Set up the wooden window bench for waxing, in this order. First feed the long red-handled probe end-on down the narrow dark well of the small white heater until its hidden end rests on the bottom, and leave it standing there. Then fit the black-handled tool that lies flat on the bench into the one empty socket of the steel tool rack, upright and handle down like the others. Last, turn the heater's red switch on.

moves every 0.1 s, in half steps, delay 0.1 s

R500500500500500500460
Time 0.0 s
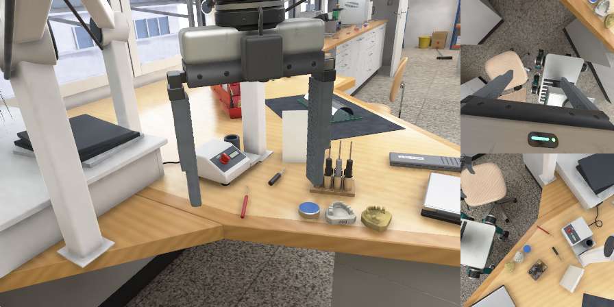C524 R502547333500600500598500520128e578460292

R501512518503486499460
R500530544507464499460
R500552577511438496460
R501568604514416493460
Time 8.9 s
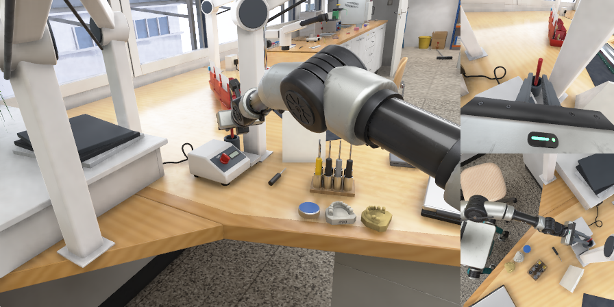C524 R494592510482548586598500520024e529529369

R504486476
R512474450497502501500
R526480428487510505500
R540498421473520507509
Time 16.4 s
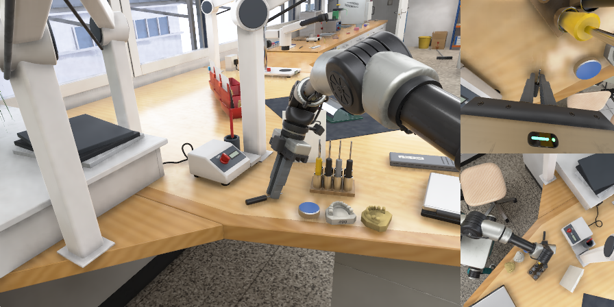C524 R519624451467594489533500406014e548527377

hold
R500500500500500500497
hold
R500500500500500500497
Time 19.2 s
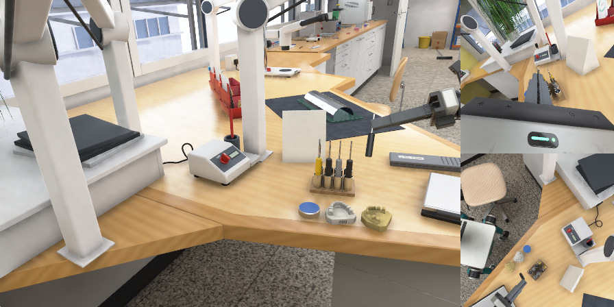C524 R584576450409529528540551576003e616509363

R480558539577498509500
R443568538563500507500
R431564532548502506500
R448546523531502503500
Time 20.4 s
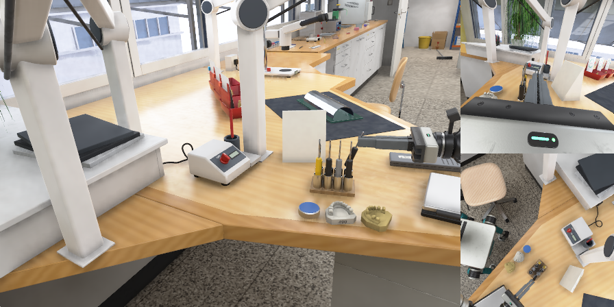C524 R578590459407503535535500594003e622533369

R503512497
R506510496
R509508495
R503506499498500490500e486480502
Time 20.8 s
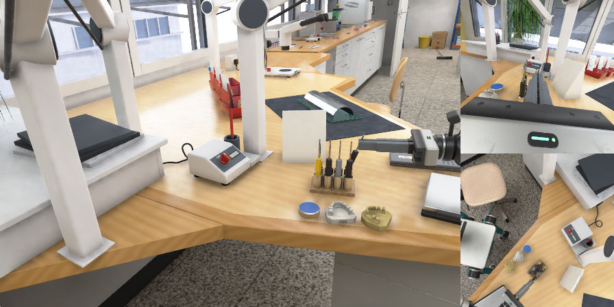C524 R579592458407504535535500594003e622534369

R492506503492500479500
R479510508487500466500
R476512509485500460500
R480512506488500468500
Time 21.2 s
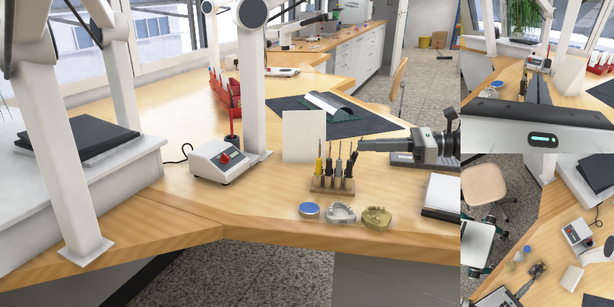C524 R578593459407514535536500593003e619529370

R489510504
hold
hold
R495512502497500492500
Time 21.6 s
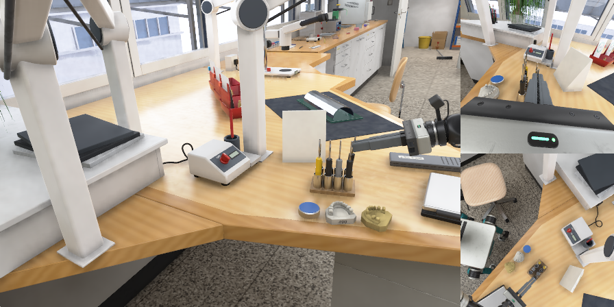C524 R575594460410528534536500593003e614521370

R489522504494500484500
R489532504
R493532501
R497526501
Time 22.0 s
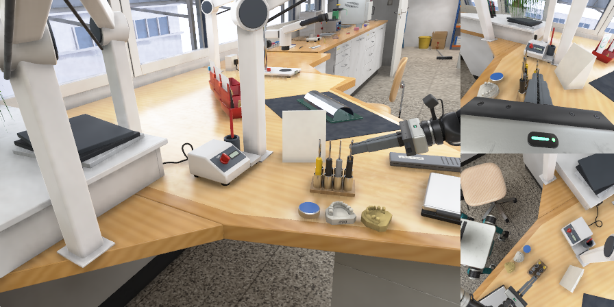C524 R574597460412534533536500593003e612520371

R499520502
hold
R500506500
hold
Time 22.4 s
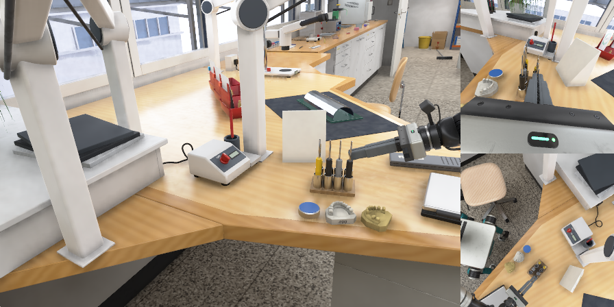C524 R574601460412535533535500593003e612522371

hold
R498502499500500500515
R498502499500500500508
hold
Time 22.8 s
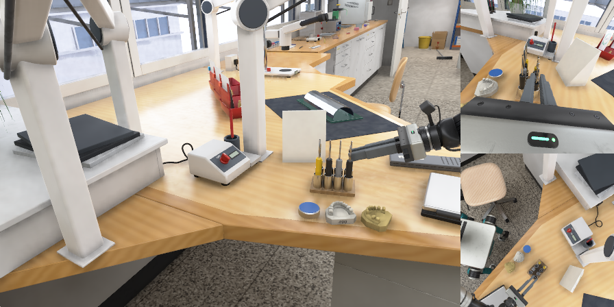C524 R574601460412535533536500593018e612522371

hold
R515490496
R542474486
R560444479
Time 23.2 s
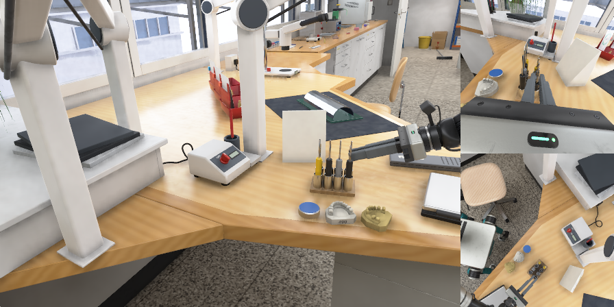C524 R575601460412535533536500593011e612522371

R564410476498502499500
R537386486496502494500
R496378500493504490500
R447400520491504485517
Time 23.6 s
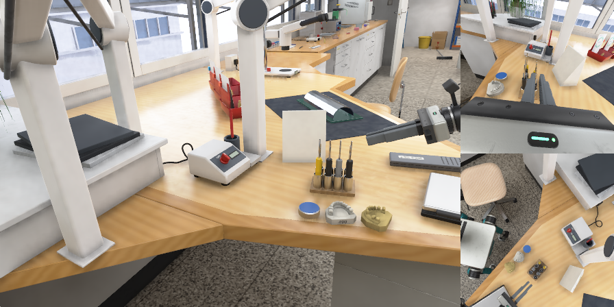C524 R584586457413536534537500593011e615514366

R402436537489506482500
R375470549487508476500
R361490551485508476500e394460511
R358498552486510474500e391472512
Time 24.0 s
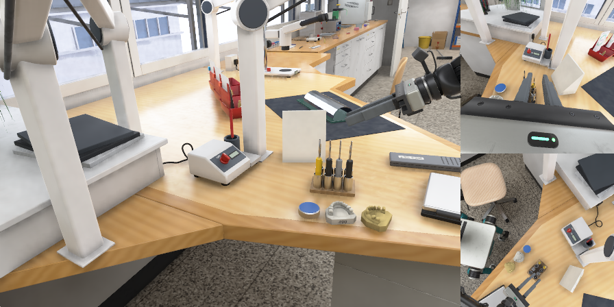C524 R568575463419548534540502592028e604501364

R357504549487510475500e391482512
R357512545487512475500e392490510
R357518540487512475500
R357526534487512475500
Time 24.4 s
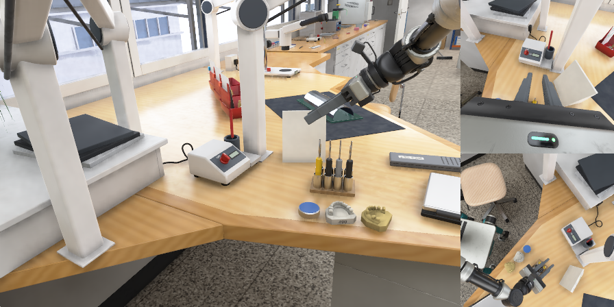C524 R544576471429562534546504589028e586497366

R356536527487512475500
R358548519489512475500
R361556512489512475500
R363562506489512475500
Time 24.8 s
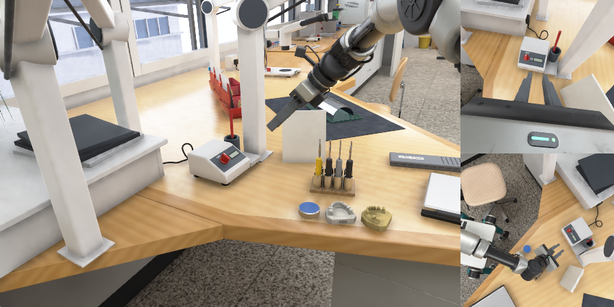C524 R520583475442574533552503585028e568500369

R366566501489512475500
R377564499490510478500
R400554498493508481500
R432538500495506487500
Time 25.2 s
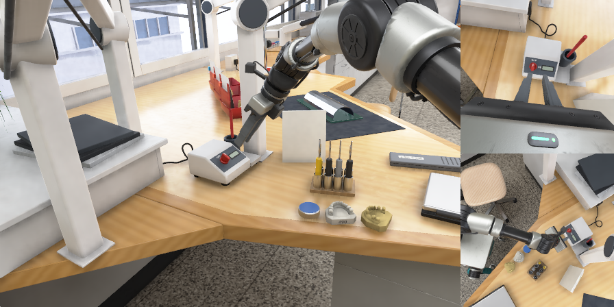C524 R498593476454583531557501582028e549510370

R463520499
hold
hold
hold
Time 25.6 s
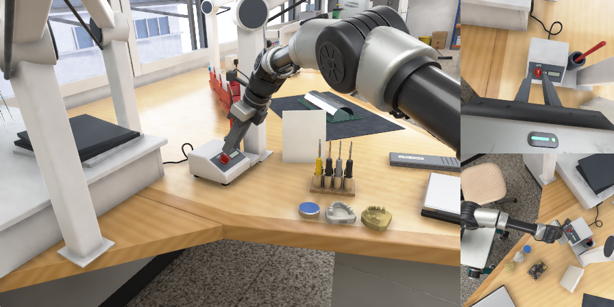C524 R491597476459586530559500581028e542517371

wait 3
R502500501
hold
hold
R490524508
R479548517500502500500
R473562521
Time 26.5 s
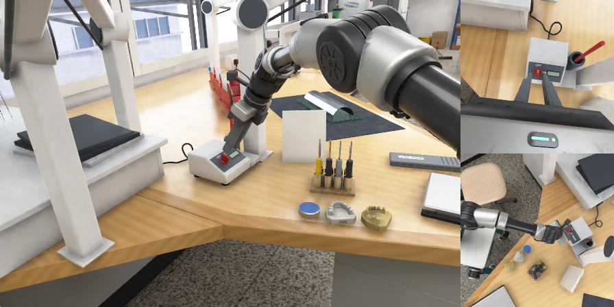C524 R491597476459586530559500581028e542517371

R476554520502502501497
R485530513502500501500
R493514506502500501497
hold
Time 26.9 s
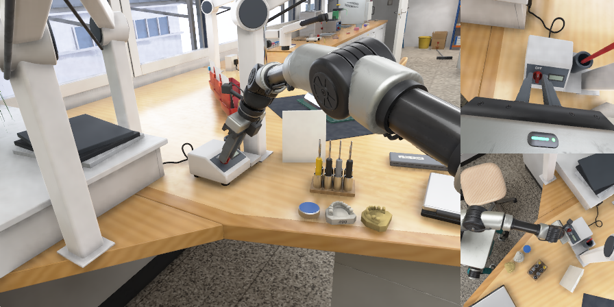C524 R487606479459586531560500580025e541528374

R500500500500500500497
hold
R500500500500500500497
R500500500
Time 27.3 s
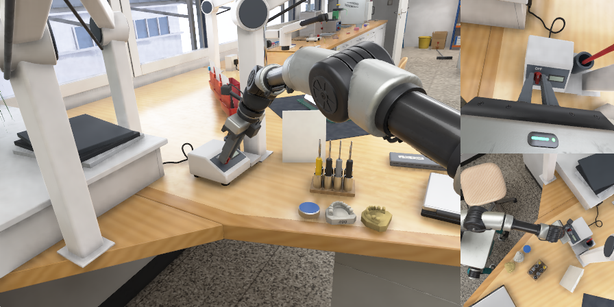C524 R487607479459586531560500580019e541529375

R500500500500500500497
hold
R500500500500500500497
hold
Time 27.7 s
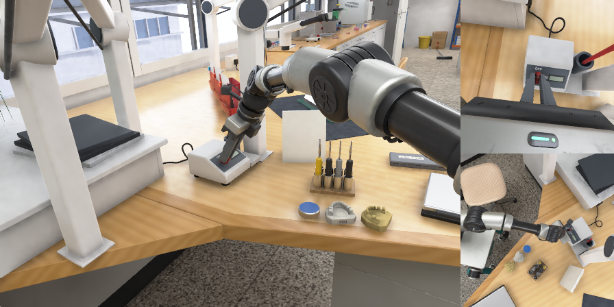C524 R487607479459586531560500580013e541529375

R500500500500500500497
hold
R500500500499502502500
R500500500493516506500
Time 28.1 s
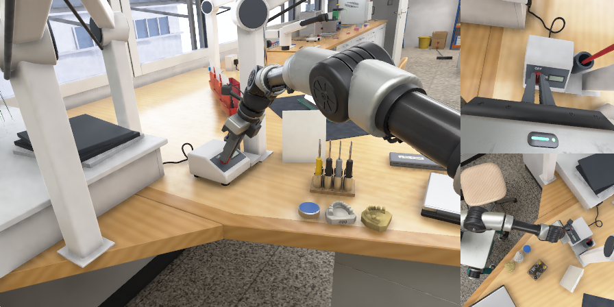C524 R487607479459586531560500580010e541529375

R500500500483536512500
R500500500470560522500
R500500500461580528500
R500500500457592533500
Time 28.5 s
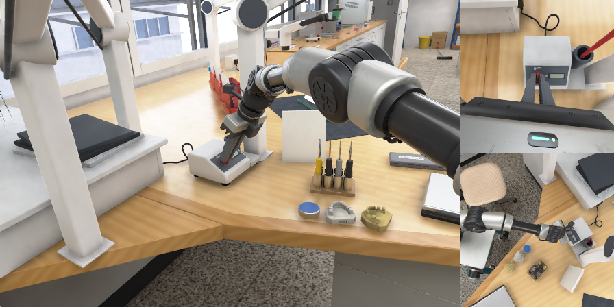C524 R487607479459586531572510569010e541529375

R500500500454596534500e485506495
R500500500454598534500
R500500500454596534500
R500500500455592532500
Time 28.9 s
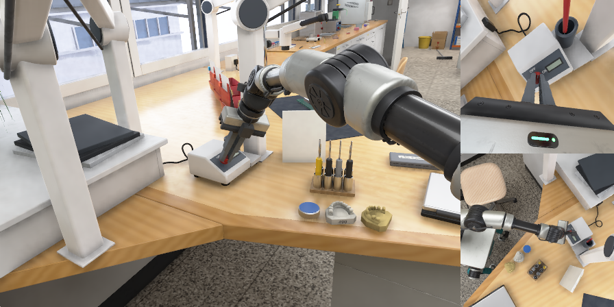C524 R487607479459586531591538517010e539530374

R500500500458586529500
R500500500465572524500
R500500500471558520500
R500500500483536512500
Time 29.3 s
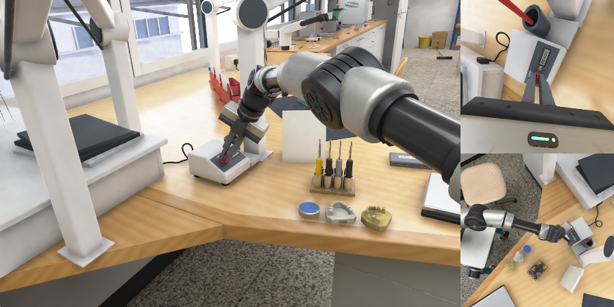C524 R487607479459586530577551461010e538531374

hold
R500500500497506501508
hold
hold
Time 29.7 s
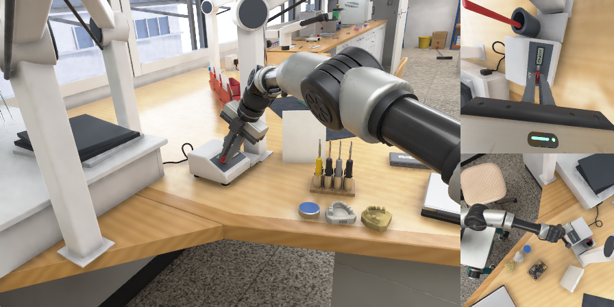C524 R487607479459586531568551447010e538531374

hold
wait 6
R498500499500500500515
hold
hold
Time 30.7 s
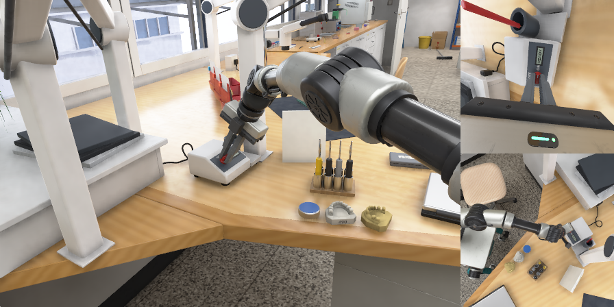C524 R487607479459586531567551447023e538531374

hold
R510484493500502500514
R524456480
R541418462500500500540
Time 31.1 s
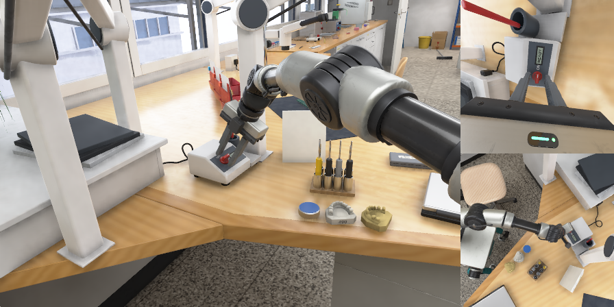C524 R488606479459586531567551446040e537530373

R557392442
R560390435
R555404437498500499500
R540434455
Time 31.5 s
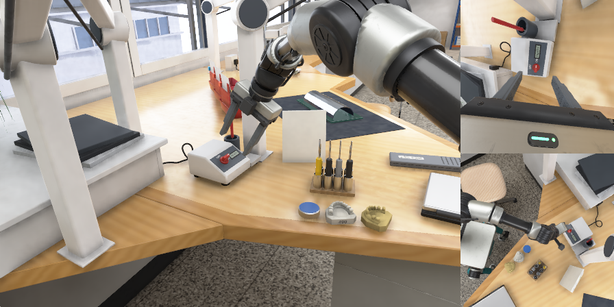C524 R496589470459585531567552447080e538509365

R524464476
hold
hold
hold
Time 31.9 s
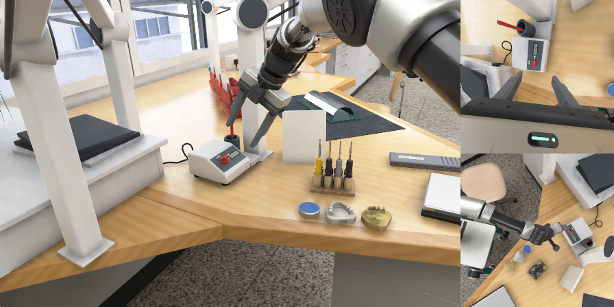C524 R500583466459586531567551446080e540499359

hold
hold
hold
hold
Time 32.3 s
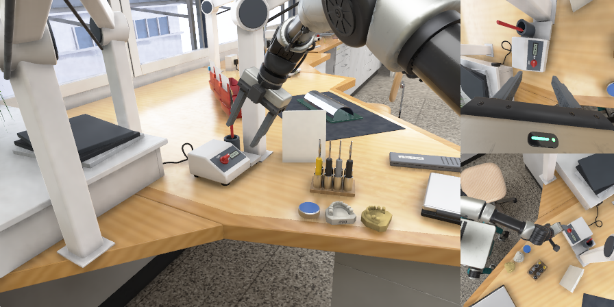C524 R500583466459586530567551446080e540499360

hold
hold
hold
